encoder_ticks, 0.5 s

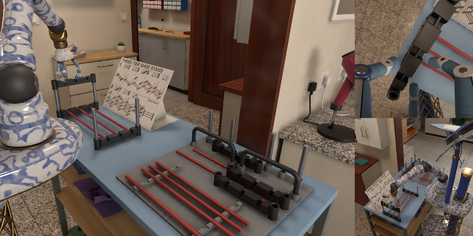R joints -65 39 -12 80 5 55 143, 379 475 1007, 12 7 -99, 1 -100 -7, 58, tips 0 -38 147, 32 18 147, -32 18 147. Torso joints 579. Base. Camera -102 -852 1366, 62 68 -40, 74 -67 2
1305,2495,1911,2955,2109,2669,3674,58,0,-38,147,32,18,147,-32,18,147,579,0,0,2048

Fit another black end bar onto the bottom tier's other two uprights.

1361,2352,1898,3153,2106,2612,3587,62,0,-39,147,34,19,147,-33,19,147,579,0,0,2048
